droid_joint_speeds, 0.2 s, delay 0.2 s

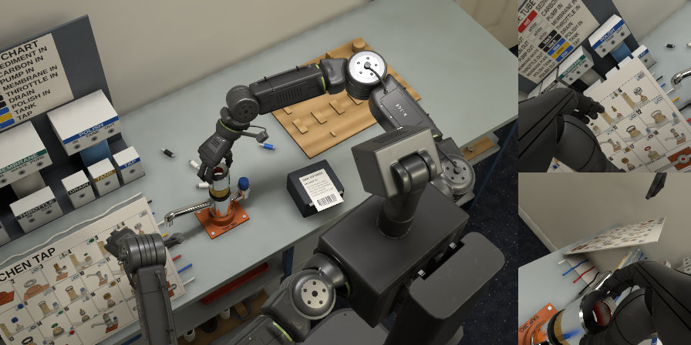R joints 103 12 -102 82 122 -50 -32, 493 110 217, 0 0 -100, -4 100 0, 49, tips 13 6 105, 20 68 105, 5 67 105, -9 35 47, -18 35 42. L joints -67 80 94 124 87 -81 25, 394 410 301, 0 0 -100, -100 0 0, 81, tips 13 10 103, 18 -89 104, 3 -90 105, -11 -90 102, -24 -88 86. Torso joints 701. Base. Camera -263 628 1597, 42 -36 -83, -65 -76 1

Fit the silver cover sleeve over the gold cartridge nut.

[-0.05, -0.01, -0.02, 0.00, -0.04, 0.04, -0.01, 0.58, 0.000, 0.000, 0.000, 0.000, 0.000, 0.000, 0.000, 0.000, 0.000, 0.000, 0.000, 0.000, 0.000, 0.000, 0.000, 0.00, 0.01, 0.00, 0.00, 0.00, 0.00, 0.00, 0.00, 0.000, 0.000, 0.000, 0.000, 0.000, 0.000, 0.000, 0.000, 0.000, 0.000, 0.000, 0.000, 0.000, 0.000, 0.000, 0.000, 0.000, 0.000, 0.00]
